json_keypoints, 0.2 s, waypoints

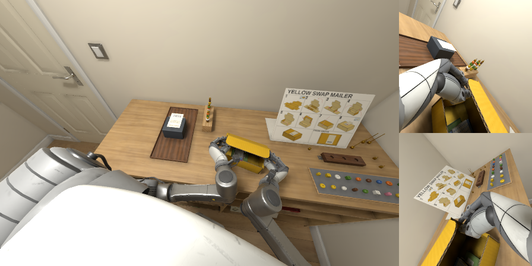R 521 -119 125, 84 47 -29, 44 -88 -16, 3, tips 16 37 135, 26 56 136, 7 57 136, -12 56 131. L 513 81 126, 93 -19 -31, -17 -98 9, 0, tips 17 -42 134, 25 -57 135, 6 -56 135, -11 -55 131. Base. Head 26 52. Camera 120 33 666, 55 27 -79, 44 -90 0
{"right": {"points": [420.3, -175.2, 159.6, 515.6, -108.8, 127.2, 525.8, -129.4, 123.4], "thumb": [16.2, 36.9, 135.1], "index": [26.4, 55.6, 135.6], "middle": [6.9, 57.1, 135.8], "ring": [-11.6, 55.8, 131.3]}, "left": {"points": [400.8, 104.6, 162.8, 510.8, 71.6, 126.6, 514.3, 91.2, 124.8], "thumb": [17.2, -42.3, 133.6], "index": [24.9, -57.2, 134.7], "middle": [6.3, -56.4, 135.1], "ring": [-10.9, -54.8, 130.5]}, "base": [0.0, 0.0, 0.000], "head": [0.457, 0.907]}

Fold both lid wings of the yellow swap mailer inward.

{"right": {"points": [421.1, -175.2, 158.2, 515.5, -107.5, 126.0, 525.9, -127.8, 122.2], "thumb": [16.6, 37.9, 134.6], "index": [26.4, 56.6, 135.6], "middle": [6.8, 57.4, 135.9], "ring": [-11.6, 55.9, 131.2]}, "left": {"points": [401.8, 103.7, 162.7, 511.5, 69.9, 126.2, 515.1, 89.5, 124.4], "thumb": [15.2, -65.2, 123.7], "index": [22.7, -47.3, 131.2], "middle": [5.8, -46.9, 130.6], "ring": [-10.9, -52.9, 129.9]}, "base": [0.0, -0.1, 0.000]}
